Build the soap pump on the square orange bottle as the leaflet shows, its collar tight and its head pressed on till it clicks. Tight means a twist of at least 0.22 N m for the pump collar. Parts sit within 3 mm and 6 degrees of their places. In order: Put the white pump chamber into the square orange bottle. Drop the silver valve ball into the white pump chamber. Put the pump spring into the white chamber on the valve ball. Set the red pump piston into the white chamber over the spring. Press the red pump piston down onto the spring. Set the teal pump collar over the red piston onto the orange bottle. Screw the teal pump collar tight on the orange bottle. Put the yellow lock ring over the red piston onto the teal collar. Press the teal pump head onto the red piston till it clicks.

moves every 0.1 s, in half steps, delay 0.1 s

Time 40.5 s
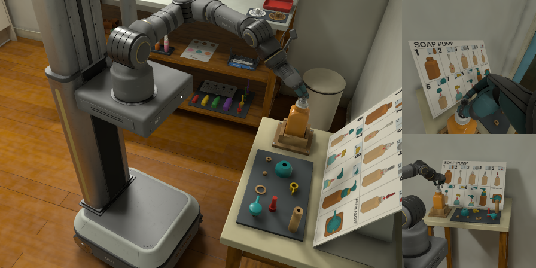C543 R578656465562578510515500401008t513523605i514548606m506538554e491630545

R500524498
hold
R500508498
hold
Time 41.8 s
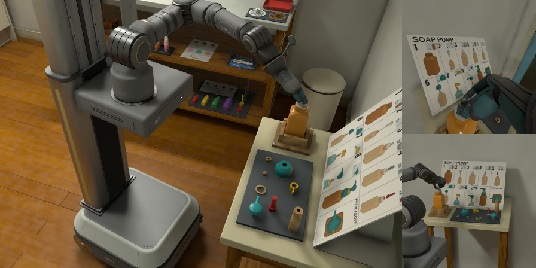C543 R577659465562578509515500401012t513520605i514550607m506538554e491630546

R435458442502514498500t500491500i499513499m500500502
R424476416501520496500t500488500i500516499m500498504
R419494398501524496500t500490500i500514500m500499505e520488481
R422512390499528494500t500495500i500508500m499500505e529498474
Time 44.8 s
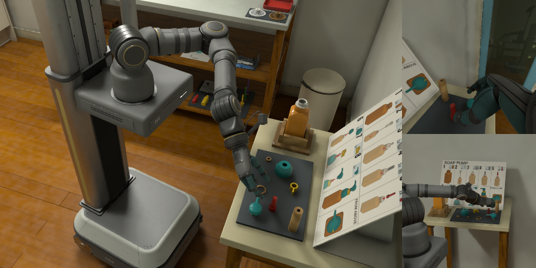C543 R544681400566571475465500406030t513511605i513568606m505537562e513641514

R529534488t500504500i500495500
R527530488t500504500i500495500
R525526490t500504500i500494500
R519520493t500505500i500494500
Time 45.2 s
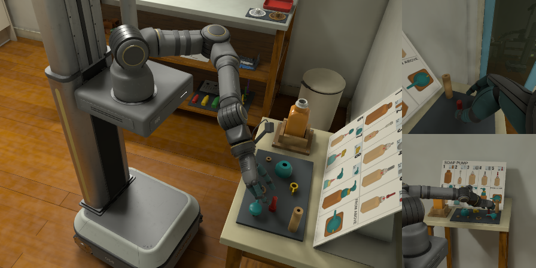C543 R549686398566571476465500406022t513515605i513562606m505537562e514642511

R515516494t500505500i500494500
Rt500505500i500494500
Rt500505500i500494500
R500502498t500506500i500493500
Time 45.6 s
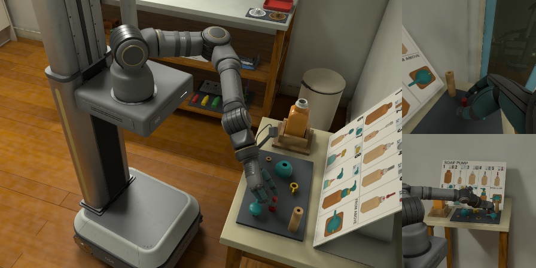C543 R551688397566571476465500406013t513521605i513555606m505537562e514643510

Rt500505500i500493500
Rt499506500i500493500
Rt500506500i501493500
Rt500506499i501493499
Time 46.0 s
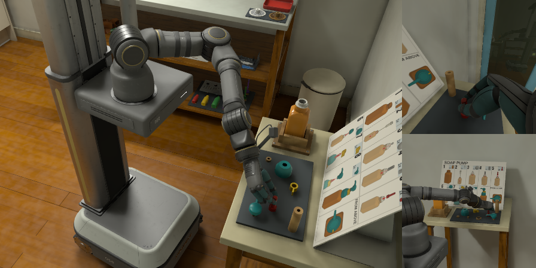C543 R551688397566571476465500406004t513527605i513548607m505537562e514643510

Ri501494497
Rt501508497i502490496m500500497
Rt501510497
hold
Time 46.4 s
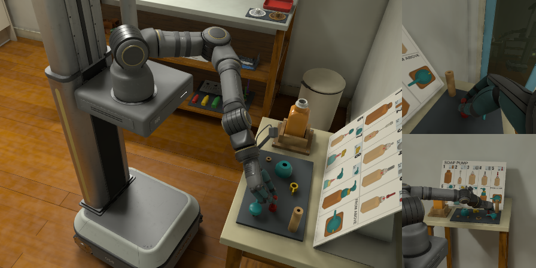C543 R551688397566571476465500406002t513527605i514547606m505537560e514643510

Rt501509497i501491497m500500497
hold
hold
R500474502500498500500m500500497
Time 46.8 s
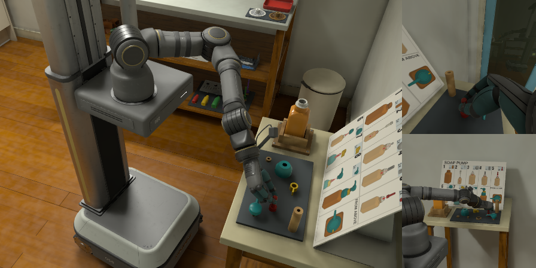C543 R551688397566571476465500406002t513527604i514547606m505537557e514643510

R503448508500496500500e499476508
R512422527500488500500
R519410548500480500500m500500498
R525406567500474500500
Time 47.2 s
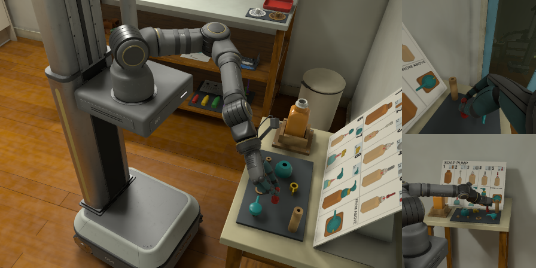C543 R552678401567571479470500405002t513527604i514547606m505537555e513638513

R531408580500470500500e478454558
R535416590500468500500m500501499e474462558
R538422596500466500500e471464554
R540428597500466500500e469466553
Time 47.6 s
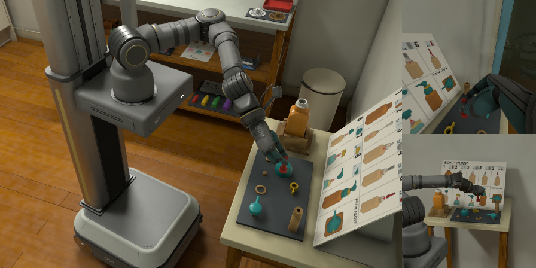C543 R558664416570571491487500401003t513527604i514547606m505538553e509631523

R540432599500464500500e467466551
R540436601500464500500e464468549
R543440605500464500500e464472545
R543444607500466500500e462476546
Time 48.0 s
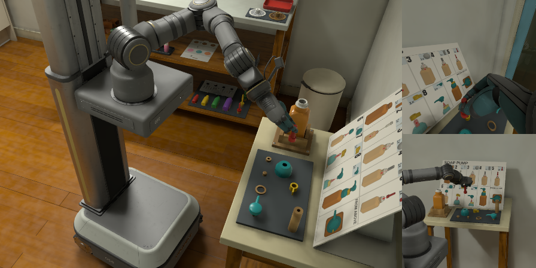C543 R564653433570571505507500400003t513527604i514547606m505538553e504626531

R543450609500468500500e462482544
R544456611502470500500e460486544
R546466611500472500500e461490540
R543482607500478500500e461504542
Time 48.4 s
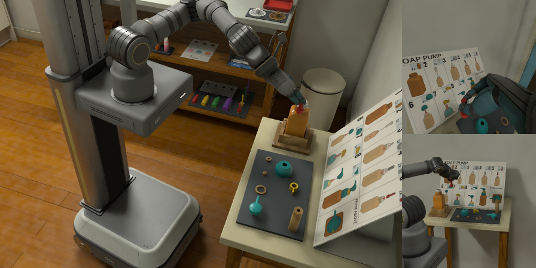C543 R572646452568571517524500403003t513527604i514547606m505538553e497624538

R539500595500486500500
R528520569
R516530540t502509498
R506526515
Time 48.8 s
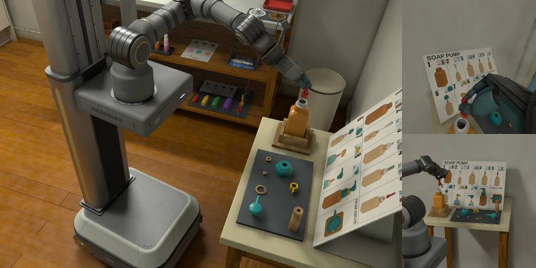C543 R577647465567571521530499405003t513527605i514547606m505538553e492626544

hold
R500506498
hold
hold
